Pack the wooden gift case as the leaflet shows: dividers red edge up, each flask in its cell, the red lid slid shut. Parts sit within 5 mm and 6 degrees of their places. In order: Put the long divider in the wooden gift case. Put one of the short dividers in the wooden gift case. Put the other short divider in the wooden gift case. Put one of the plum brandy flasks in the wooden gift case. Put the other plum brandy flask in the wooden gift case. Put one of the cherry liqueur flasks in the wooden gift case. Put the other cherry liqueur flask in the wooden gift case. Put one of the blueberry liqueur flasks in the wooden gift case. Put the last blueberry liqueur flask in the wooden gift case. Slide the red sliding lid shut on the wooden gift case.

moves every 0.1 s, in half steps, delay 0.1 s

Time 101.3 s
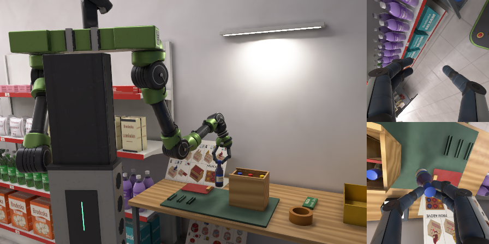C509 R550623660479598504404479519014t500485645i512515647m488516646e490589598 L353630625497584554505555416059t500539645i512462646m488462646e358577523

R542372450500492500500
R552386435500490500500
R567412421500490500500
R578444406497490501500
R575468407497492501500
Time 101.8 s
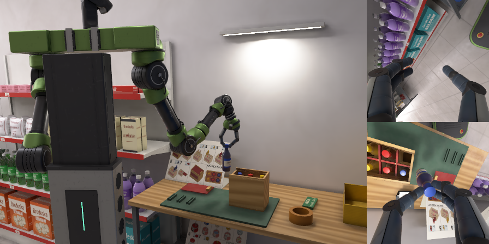C509 R560598649480598504403479513014t500485645i512515647m488516646e499585600 L353630625497584554505555416059t500539645i512462646m488462646e358577523

R562486422498494499500
R541492447500496500500
R520496472
hold
hold
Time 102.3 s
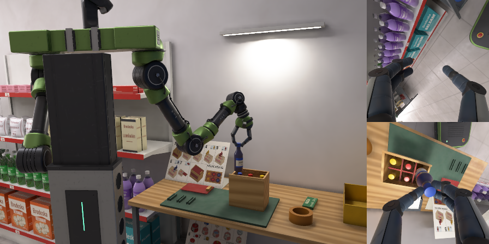C509 R572595635479598502403479509014t500485645i512515647m488516646e506583596 L353630625497584554505555416059t500539645i512462646m488462646e359577523

hold
hold
R494514494497500496500
R488532493496500495500
R480552491
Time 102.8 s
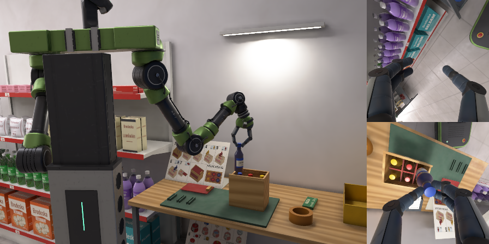C509 R572595634479598501403479509014t500485645i512515647m488516646e505584596 L353630625497584554505555416059t500539645i512462646m488462646e358577523

R479560493
R483562493
R491562495
R497574496
R499592497
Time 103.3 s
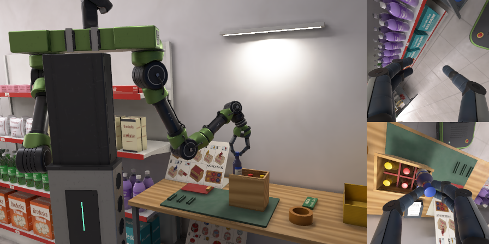C509 R570608633481598500402481509014t500485645i512515647m488516646e499588592 L353630625497584554505555416059t500539645i512462646m488462646e358577523

R501602498501500503500
R503606499501500507500
R506598501501502514500
R509588500503502520500
R509568500502502517500
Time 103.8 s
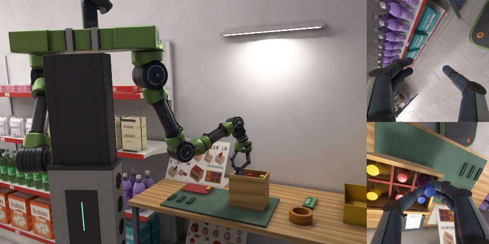C509 R570629633476597500403476510014t500485645i512515647m488516646e496589590 L353630625497584554505555416059t500539645i512462646m488462646e358577523

R505550498502500513500
R499528497
hold
hold
hold
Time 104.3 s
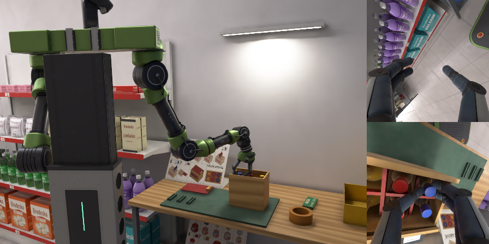C509 R572640633468595501406468510014t500485645i512515647m488516646e499588590 L353630625497584554505555416059t500539645i512462646m488462646e359577523

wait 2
Rt500507498i500494498m500495499
R498496499t500499500i500499500m500499500
R500494500t500498500i500501500m500501500
R501492498t500497500i500503500m500502500
R501474498t500497500i500504500m500504500
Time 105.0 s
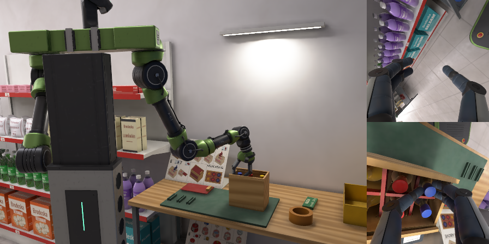C509 R572639633468595501406468510017t500483645i512516647m488517647e499588590 L353630625497584554505555416059t500539645i512462646m488462646e358577523

R497454501t500501500i500500499m500500499
R488430514501502498500t500495500i500506499m500506499
R472420530500506496500t500494500
R449436558500510491500m500505500
R428464583500514488500
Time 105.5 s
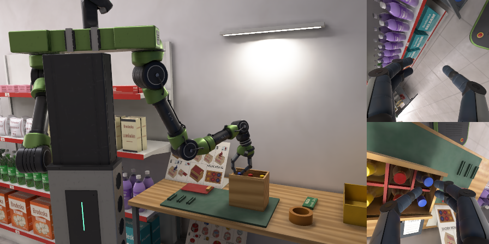C509 R571630635469595501405469511026t500478645i512522646m488522646e499588591 L353630625497584554505555416059t500539645i512462646m488462646e358577523

R415488599499516486500
R409500605497518485500
R409514605497520485500
R413530602498520483500
R419554595498520483500
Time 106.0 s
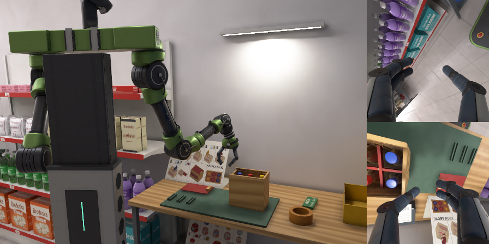C509 R554626655479598503405479522032t500475645i512524646m488524646e491589597 L353630625497584554505555416059t500539645i512462646m488462646e358577523

R427574585498522483500
R437594570498522483500
R447608557497520485500
R457618547497518485500
R463618541496516486500
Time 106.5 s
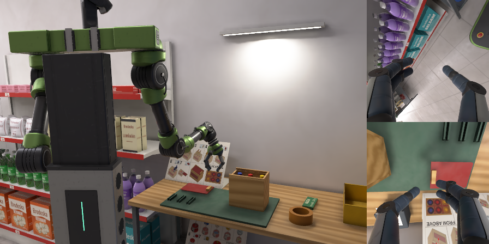C509 R540643673492600503408491537032t500475645i512524646m488524646e485588603 L353630625497584554505555416059t500539645i512462646m488462646e358577523

R471598532498514487500
R477572521499510490500
R487542511
R494518503499504497500
R497504501
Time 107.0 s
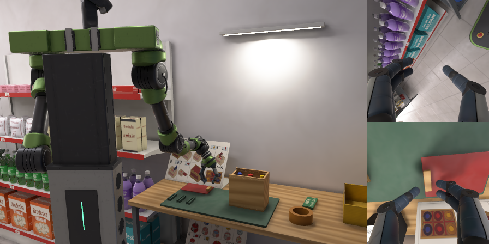C509 R535661679500600501411499545032t500475645i512524646m488524646e484585610 L353630625497584554505554416059t500539645i512462646m488462646e358577523

R498498499
hold
hold
R498516495t500501500i500499500m500499500
R500534491t500509497i500493498m500493498
R500546491t500502500i500498500m500499500
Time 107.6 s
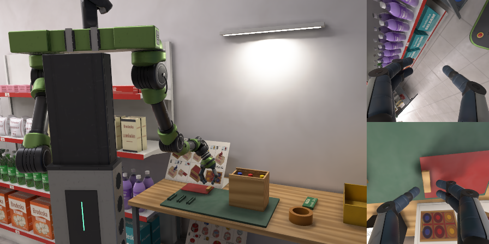C509 R534663679500600501411500546032t500475645i512524646m488524646e484585611 L353630625497584554505555416059t500539645i512462646m488462646e358577523

R499544493t500509497i500493498m500493498
R499532497t500499502i500500501m500500501
Rt500507502i500491501m500491501
Rt500503500i500497500m500497500
R499500497t500500501i500499501m500499501
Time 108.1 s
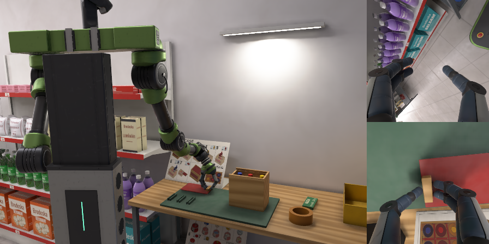C509 R535671679500600501411500546020t500481645i512519646m488519646e485584613 L353630625497584554505555416059t500539645i512462646m488462646e358577523

Rt500501500i500499500m500499500
Rt500511497i500492498m500492498
Rt500520491i500485494m500484494
Rt500525487i500480492m500481492
Rt500523488i500481492
Rm500481492
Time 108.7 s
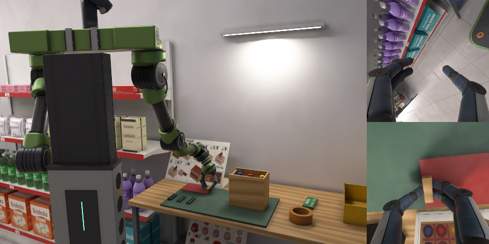C509 R535672678500600501411500546013t500485645i512515646m488515646e485584613 L353630625497584554505555416059t500539645i512462646m488462646e358577523

R498490499e499490502 L498490499e500492500
R498474499e501474503 L498476499e500476500
R498456499e499458502 L498456499e500460500
R499440497e499450497 L499442497e500450500
R499430497e498448495 L499432497e499446502
R499432497e497446496 L499434497e499446502
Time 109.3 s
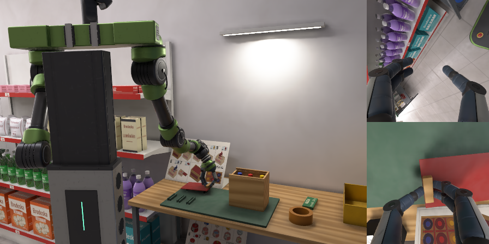C509 R535666679500600501411500546012t500486644i512515646m488515646e485578613 L353624625497584554505555416059t500539645i512462646m488462646e358572523

R498438499e500444500 L498440499e499446502
R498444499e501444503 L498446499e500446500
R498446499e501444503 L498448499e500446500
R498452499e502442505 L499454497e500446500
R499466497e503452506 L499468497e501454498
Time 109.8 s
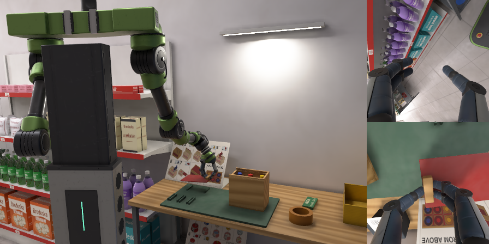C509 R535653679501600501411500546012t500487644i512515646m488515646e485567613 L353611625497584554505555416059t500539645i512462646m488462646e358560523

hold
hold
hold
hold
R498474499t500521490i500480491m500480491
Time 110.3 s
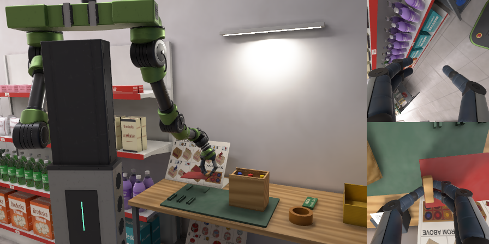C509 R535649678501600501411500546012t500487644i512515646m488515646e485561614 L353608625497584554505555416059t500539645i512462646m488462646e358555523

R498448499
R499412497500504500500
R497392496500514500500
R495402493499542502500
R491430491501572503500
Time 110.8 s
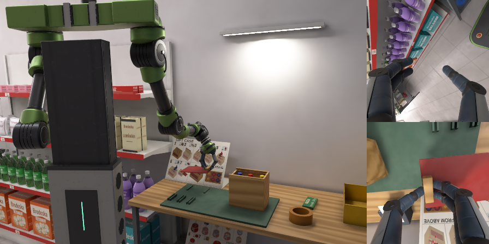C509 R535638678501600501413500549012t500486644i512515646m488515646e484563610 L353607625497584554505555416059t500539645i512462646m488462646e358555523

R490458490501594503500 L498500499
R491474488504602500500
R490484485522598498500
R487490481538592494500
R488494477551592492500
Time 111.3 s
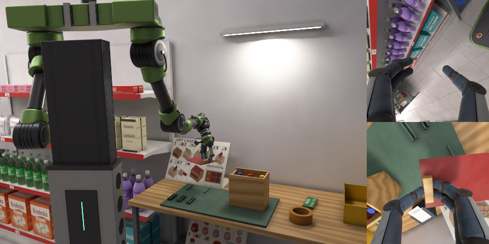C509 R533628677502600505456496590012t500486644i512515646m488515646e486561613 L353608625497584554505554416059t500539645i512462646m488462646e358555523

R487494479553598495500
R486494481551608503500
R486496483543616513500
R487498486534622521500
R492498486522626531500
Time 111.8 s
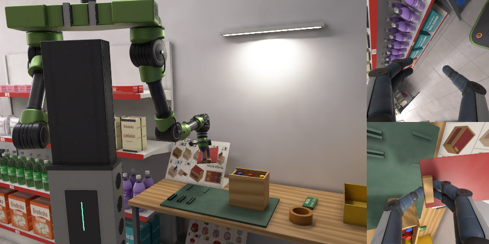C509 R531627674518593533525463590012t500486644i512515646m488515646e481569597 L353607625497584555505555416059t500539645i512462646m488462646e358555523

R491498488509624537500t500520491
R491498488498618540500
R491496488485610542500
R492496489479602541500
R492496489475594536500
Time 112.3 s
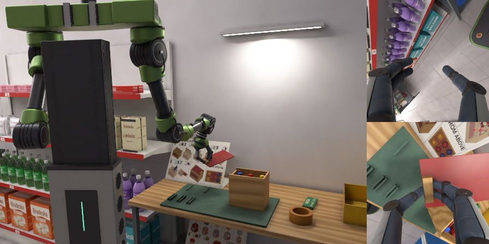C509 R529627672522595523587471540012t500486644i512515646m488515646e484569596 L353608625497584554505555416059t500539645i512462646m488462646e358555523

R491500491476590530500
R491502488482594520500
R491504488491596509500
R489510487496582503500
R491514491500562500500
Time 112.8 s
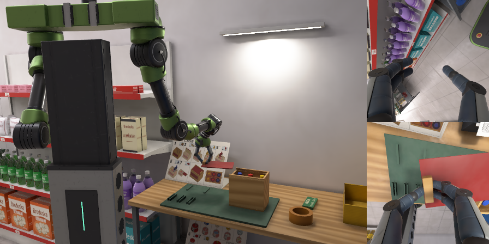C509 R528628669506600496595493468012t500486644i512515646m488515646e487567598 L353608625497584554505554416059t500539645i512462646m488462646e358555523

R494512494500536500500
hold
R498502499501506498500
hold
hold
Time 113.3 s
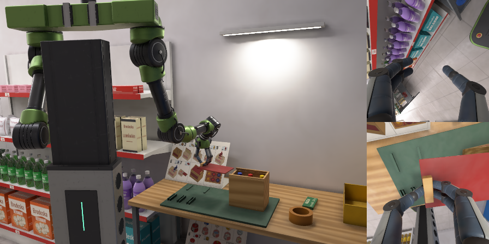C509 R527630668504600494582494444012t500486644i512515646m488515646e485569594 L353608625497584554505555416059t500539645i512462646m488462646e358555523

hold
R503500495
R509502491
R513504489499500497500
R515504490
R512508491t500519491i500479490m500479490
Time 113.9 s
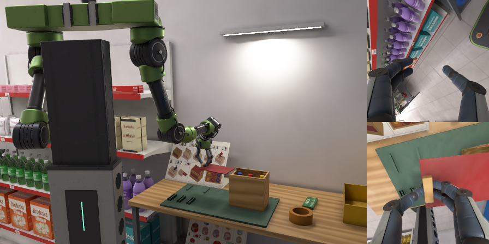C509 R528631667505600495582493443012t500486644i512515646m488515646e485569594 L353608625497584554505555416059t500539645i512462646m488462646e358555523

R510508494500498500500
R506506497
R504502497502494501500
R500500491500490500500
R499498481500486500500
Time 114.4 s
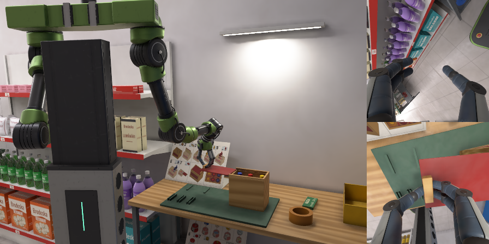C509 R530632667505600495583493444012t500486644i512515646m488515646e486568594 L353608625497584554505555416059t500539645i512462646m488462646e358555523

R499498474500484500500
R501498470500484500500
R501498478500488500500
hold
hold
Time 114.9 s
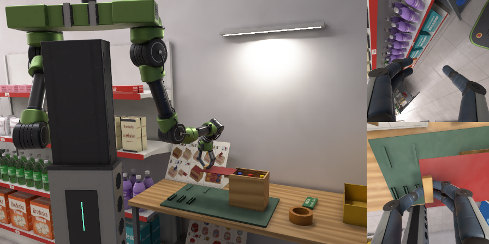C509 R531632662505600496588493453012t500486644i512515646m488515646e485569592 L353608625497584554505555416059t500539645i512462646m488462646e358555523

hold
hold
R515498490
R532498479
R554498469
R567498462
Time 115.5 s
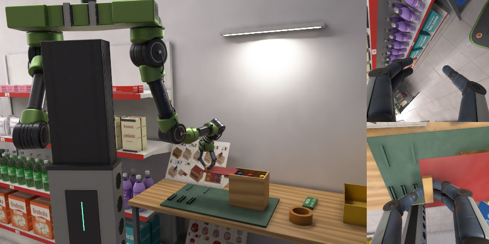C509 R532633661505600496588493454012t500486644i512515646m488515646e486569592 L353608625497584554505555416059t500539645i512462646m488462646e358555523

R575498460
R577498456
R579496457499500497500
R577496456
R577496456
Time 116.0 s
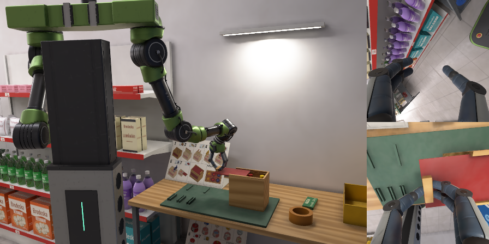C509 R547633654505600496588493454012t500486644i512515646m488515646e494567593 L353607625497584554505555416059t500539645i512462646m488462646e358555523

R575498457
R564498463
R551498471
R538496478
R528496483
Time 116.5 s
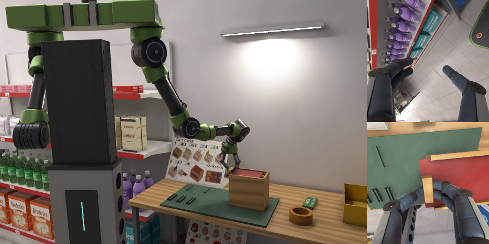C509 R563633645506600496588493454012t500486644i512515646m488515646e503563594 L353607625497584554505555416059t500539645i512462646m488462646e358555523

R516496488
hold
hold
hold
Rt500510497i500489496m500489496
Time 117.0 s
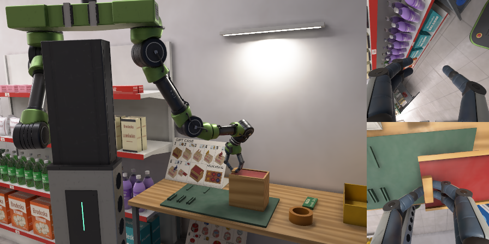C509 R567632643506600495588492454012t500486644i512515646m488515646e506562594 L353608625497584554505555416059t500539645i512462646m488462646e358555523

Rt500501500i500499500m500499500
R498494499t500499500i500501500m500502500
R498492499t500498500i500503500m500503500
R498480499t500497499i500504499m500504499
R496464495t500501499i500500499m500499499
R484440488505504496500t500492500i500507500m500507500
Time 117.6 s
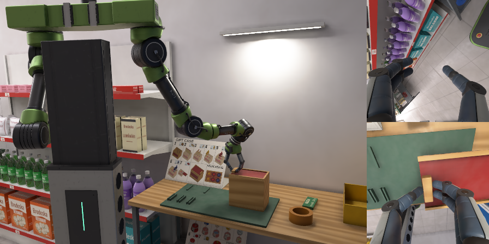C509 R567631643506600495588492454018t500482645i512518646m488518646e506562594 L353607625497584554505555416059t500539645i512462646m488462646e358555523

R467422477508508491500t500483501i500516501m500516501
R446416461513514485500t500480501i500519501m500520501
R430418449518518480500
R422424443521518480500t500492500i500508500
R423430445519518483500
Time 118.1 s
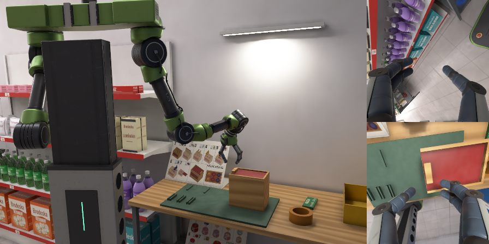C509 R562619639512599500585490449049t500466645i512532647m488533647e493569586 L353608625497584554505555416059t500539645i512462646m488462646e358555523

R438444456514514487500
R454458467511510492500i500501500
R474476481
hold
hold
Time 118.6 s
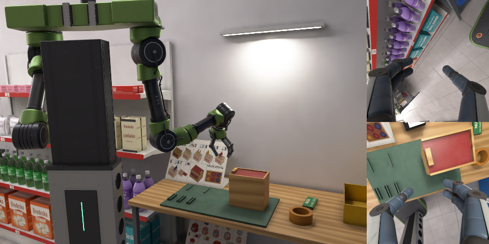C509 R549606630523597510578487439059t500461645i512537647m488538647e476573575 L353607625497584555505555416059t500539645i512462646m488462646e358555523

hold
hold
hold
hold
hold
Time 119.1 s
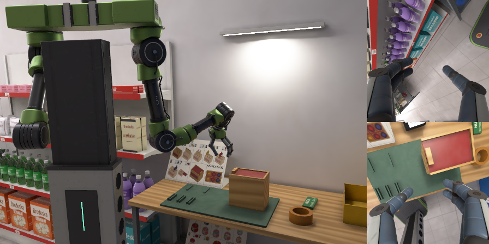C509 R549606629523597510578488439059t500461645i512538647m488538647e476573575 L353607625497584554505555416059t500539645i512462646m488462646e358555523

hold
hold
hold
hold
hold
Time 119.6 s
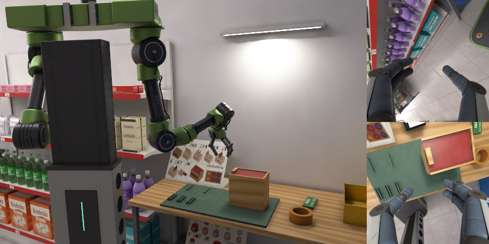C509 R549606629523597510578488439059t500461645i512538647m488538647e476573575 L353607625497584554505555416059t500539645i512462646m488462646e358555523

done
